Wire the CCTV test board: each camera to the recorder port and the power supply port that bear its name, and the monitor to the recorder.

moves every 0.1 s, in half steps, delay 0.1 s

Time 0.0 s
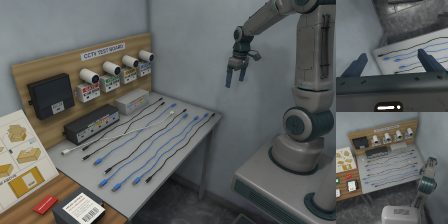C531 R580614507500600499428500430110e603512434

hold
B505500503
B516500510
B531501521
B545501531
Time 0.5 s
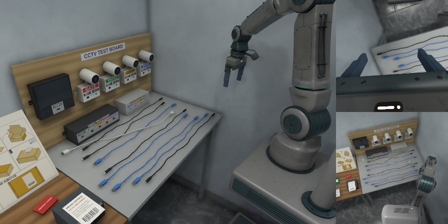C531 R573614510500600500430500428110e597512438

R494502501 B553502535
B555502536
B553502534
B545501528
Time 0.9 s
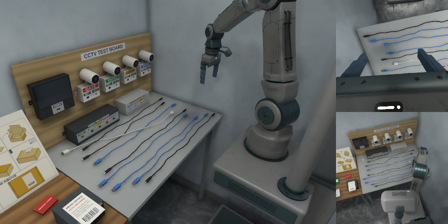C531 R543614520500600499439500421110e576512451

B533501520
R504498499 B518500511
hold
hold
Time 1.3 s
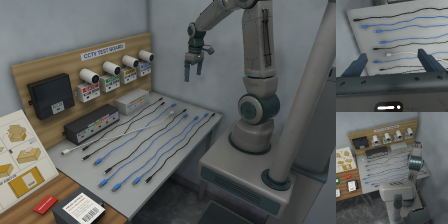C531 R531614523501600499442500419110e566512456

hold
hold
hold
hold
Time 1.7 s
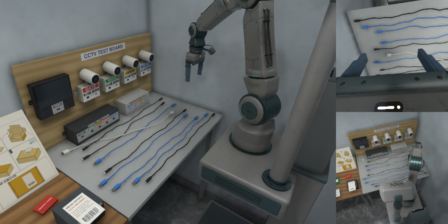C531 R532614523500600499442500419110e567512456

hold
R500508500e500508500
R500520500e500520500
R500532500e500534500
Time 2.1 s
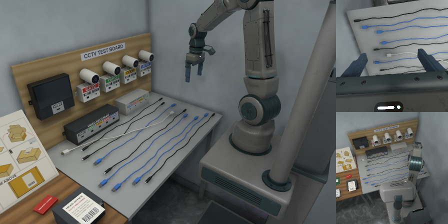C531 R532616523500600499442500419110e567514456

R500544500e499542501
R500554500e497544506
R500548500e499542504
R500540500e500540500
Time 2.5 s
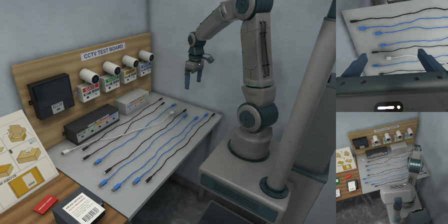C531 R532627523501600499442500419110e566523457

R500538500e501540499
R500538500e501540499
R500538500e501540499
R500540500e500540500
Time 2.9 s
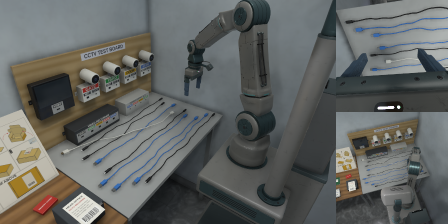C531 R532636523500600499442500419110e567532456

R500542500e499540501
R500540500e499540499
R500538500e500540497
R500534500e503540497
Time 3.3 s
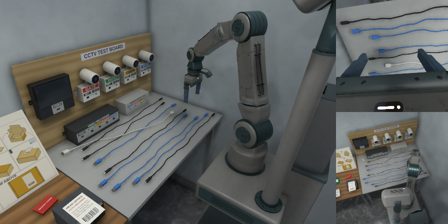C531 R532644523500600499442500419110e566539456

R500524500e504536496
R500512500e501520496
hold
hold
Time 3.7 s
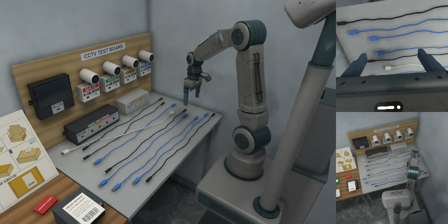C531 R532648523500600499442500419110e567546455

hold
hold
R480500488503498503500
R457498478504494507500
R433498465507490510500
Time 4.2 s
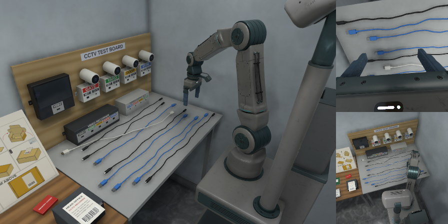C531 R530648522500600500442500418110e567546455

R417498458510488513500
R408496450510486516500
R405496447510486519500
R402498447510486519500
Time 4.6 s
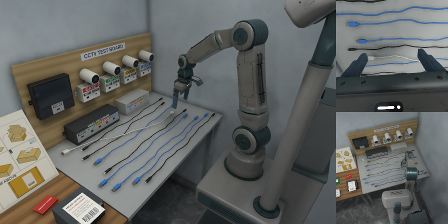C531 R513647513490599506450500414110e566545450

R402498447508486517500
R402496447508486517500
R402496447507486519500
R402496447507484519500
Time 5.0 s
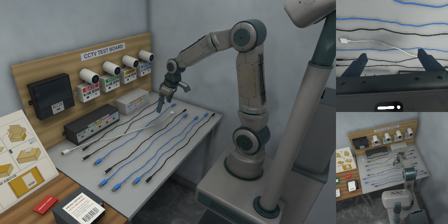C531 R492647502477597511459500409110e564545448

R401498449507484519500
R402498447507486519500
R403496449505486520500
R408496450505486520500
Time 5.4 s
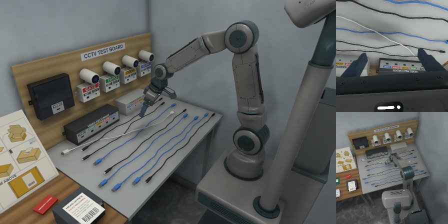C531 R468646488461591512471500404110e557546448

R417498455505488517500
R436498465504490513500
R455498477501492510500
R478500488
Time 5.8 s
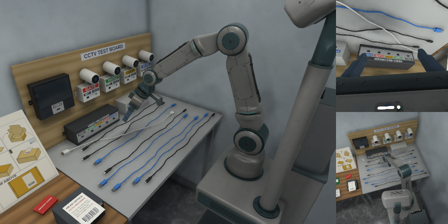C531 R453646480450586511478500402110e552548448

hold
hold
hold
hold
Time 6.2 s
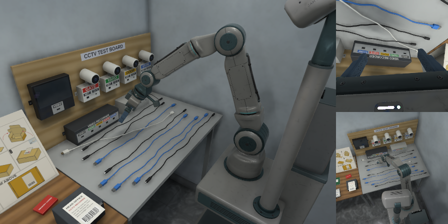C531 R450646479448585510480500402110e550548449

hold
R483508494501492499500
R465518489500484497494
R444532485500476494500
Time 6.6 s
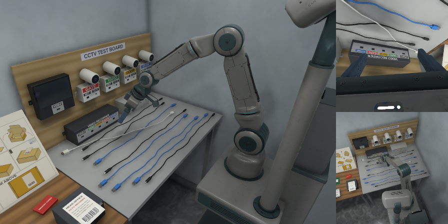C531 R446647477449586507486500401104e547550451

R432540482499470493475
R425544477500466492500
R423546477500464492477
R421544473502464493500
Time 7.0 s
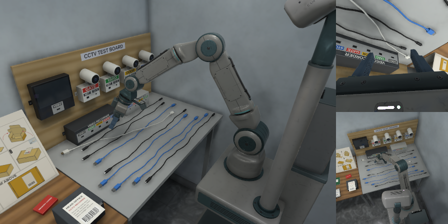C531 R432655473453588497507500400064e536557458

R421542476502464493477
R423538475502464493500
R424536476503466494500
R427534476503468494500
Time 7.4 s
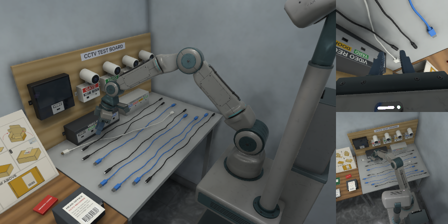C531 R415664468461591486534500406033e520573465

R434532478503470494500
R452530485503478497500
R473528492501488499500
R489516497500494500500
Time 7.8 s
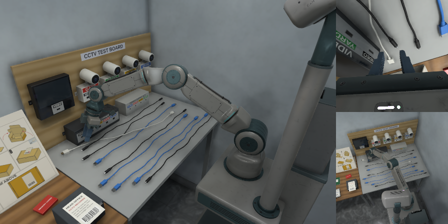C531 R403671464468593481552500415033e506590466

hold
hold
hold
hold
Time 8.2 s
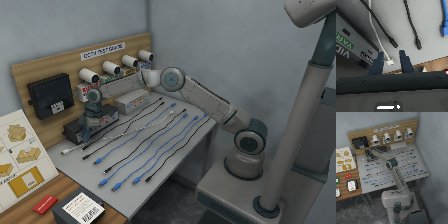C531 R402673464468593480553500415033e504593466

hold
hold
hold
R500498500
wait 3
R499512496497498506497
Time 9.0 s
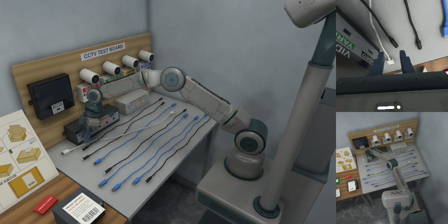C531 R402673464468593480553500415033e505593466

R496526493494494511500
R494544491491494514500
R494550491490494515500
R497546494493494510500
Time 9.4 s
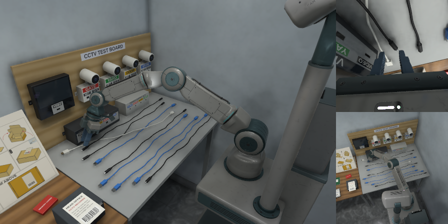C531 R401679462461589474556500417030e506596471

R499532499
R499516499
R499512499500500500470
hold
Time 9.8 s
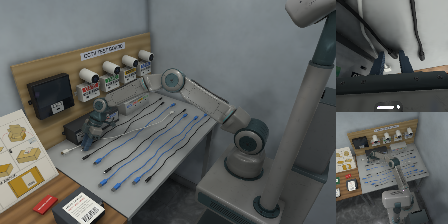C531 R401684462459587471558500418030e505598473

hold
hold
hold
hold
R499490501
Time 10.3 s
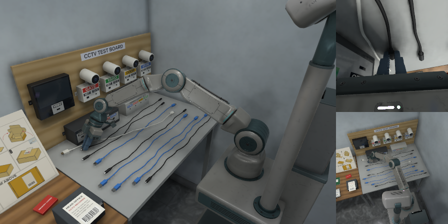C531 R401684461459586471558500419011e505598473

R499464501
R501430504500502500500
R506408506
R508398511500504500500
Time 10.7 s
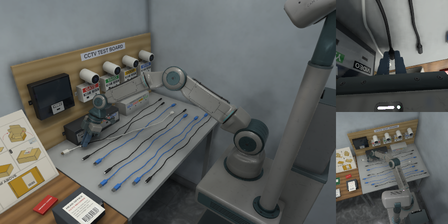C531 R401674462459587472557500418011e508591472

R514398517500506500500
R522402529500510500500
R530410540500514500500
R541424555500518500500
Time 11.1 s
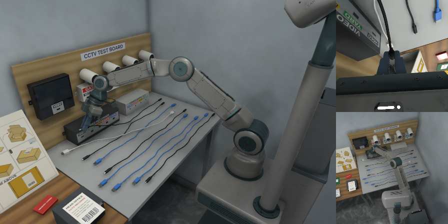C531 R404654466457587474553501415011e514583471

R552442569499522499500
R559464579499526499500
R562484585500528500500
R564500586500528500500
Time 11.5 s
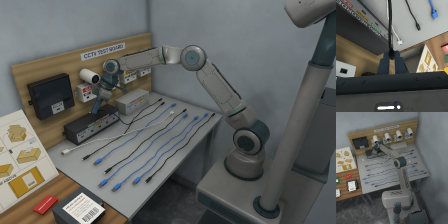C531 R416641482453587482536500407011e528569473

R564510586500528500500
R564520586501530499500
R562524585501528499500
R562528585500528500500
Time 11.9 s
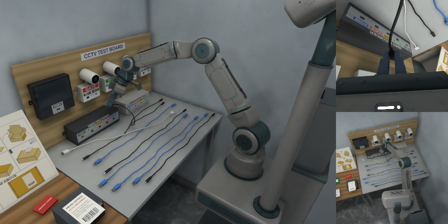C531 R428643499451587492517500402010e536565474

R562530585500528500500
R562534582500528500500
R561536580500526500500
R561538580500526500500
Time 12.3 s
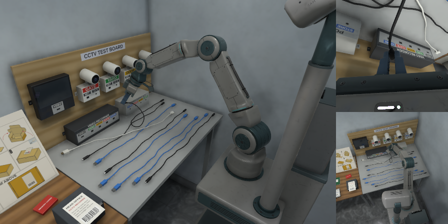C531 R442650517450587502496500400010e542564478

R562538582500528500500
R559540582500526500500
R559540582501526499500
R559540582501526499500
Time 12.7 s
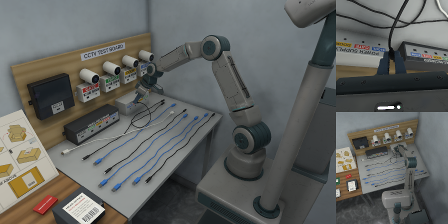C531 R455658535451586512477500403010e546565483

R558540580501526501500
R557542582501526501500
R554542584500526500500
R542540581500524500500
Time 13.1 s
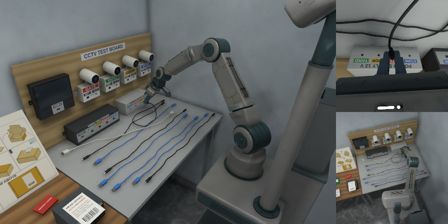C531 R469669555455586523456500410010e548571491

R530536577500520500500
R509526561501512499500
R491514539500506500500
R490506518500504500500
